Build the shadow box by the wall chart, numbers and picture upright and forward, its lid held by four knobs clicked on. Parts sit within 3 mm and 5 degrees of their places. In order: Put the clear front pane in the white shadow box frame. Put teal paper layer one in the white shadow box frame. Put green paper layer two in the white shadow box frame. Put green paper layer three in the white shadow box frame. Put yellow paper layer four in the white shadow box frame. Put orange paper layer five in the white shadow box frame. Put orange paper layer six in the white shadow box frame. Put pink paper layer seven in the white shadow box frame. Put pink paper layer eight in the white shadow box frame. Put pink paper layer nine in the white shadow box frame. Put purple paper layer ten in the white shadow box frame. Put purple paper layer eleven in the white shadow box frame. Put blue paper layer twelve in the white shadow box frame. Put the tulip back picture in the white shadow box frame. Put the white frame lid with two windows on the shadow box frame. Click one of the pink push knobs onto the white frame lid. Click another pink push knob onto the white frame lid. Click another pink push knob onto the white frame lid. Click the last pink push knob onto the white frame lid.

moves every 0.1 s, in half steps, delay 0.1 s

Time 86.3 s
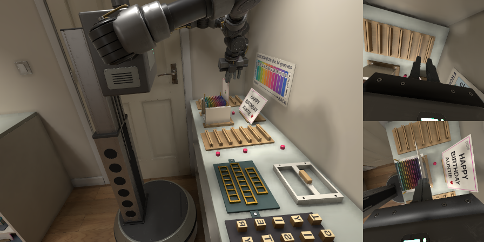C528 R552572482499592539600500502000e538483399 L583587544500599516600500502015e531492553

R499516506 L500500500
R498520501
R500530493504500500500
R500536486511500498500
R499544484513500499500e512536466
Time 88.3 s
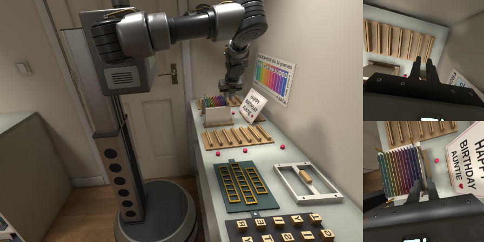C528 R552595480500589546600499502026e541501395 L583587544500599516600500502015e531492553

R515456445
R525474416498500501500
R531494400
R533510392497500499500
R533518394e491498423
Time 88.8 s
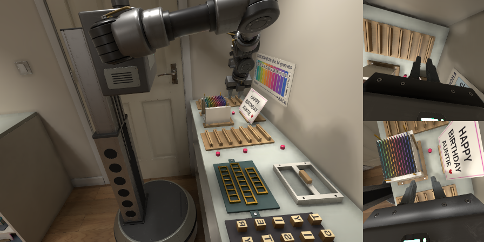C528 R558588461500589545600499502038e541494381 L583587544500599516600500502015e531492553

R533522394e489502426
R532524397498500501500e487510428
R531526395e484524422
R531526395e482528426
R533524394498502501500e480522430
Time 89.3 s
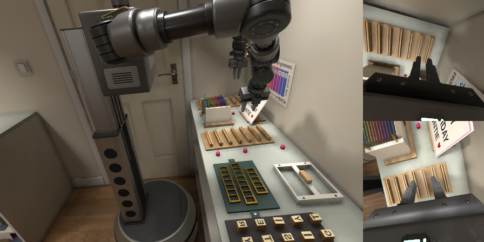C528 R566594434500590544600499502038e538496360 L583587544500599516600500502015e531492553

R533524394e478526436
R531524395497500499500e478526443
R533524394497500499500e479522452
R533526394e480526453
R533526394e481524462
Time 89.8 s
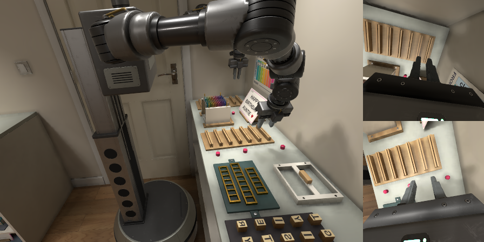C528 R574600406500590543600499501038e532503344 L583587544500599516600500502015e531492553

R533526394497500499500e487516472
R533524394e489520479
R532524397498502501500e492530484
R532524397498502501500
R532526397
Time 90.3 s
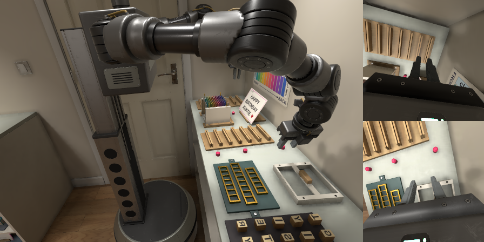C528 R583607379500591542600500500038e528509337 L583587544500599516600500502015e531492553

R529522404497500499500
R523518424
R517512449
R508506476
R502502492
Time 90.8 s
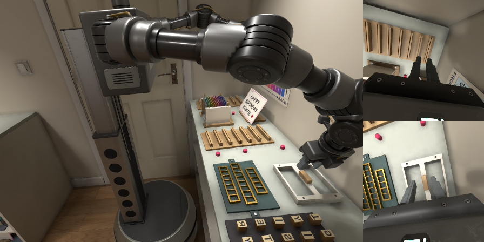C528 R589612359500591541600500500038e529515340 L583587544500599516600500502015e531492553

hold
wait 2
R500510500
R498524501
R498538501
R500546500
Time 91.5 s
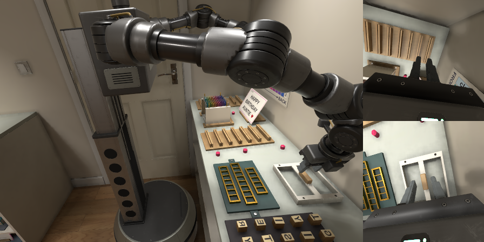C528 R589615359500591541600500500038e530518341 L583587544500599516600500502015e531493553

R500542500
R498532501
R500516500
R500504500
hold
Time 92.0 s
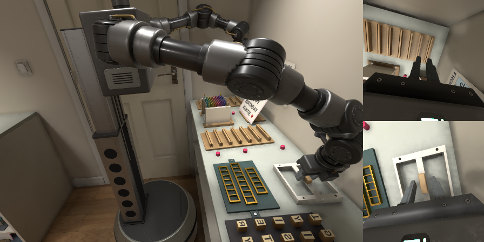C528 R589623359500591541600500500038e530525344 L583587544500599516600500502015e531493553

R499500498500500500462
hold
hold
R498500501
hold
hold
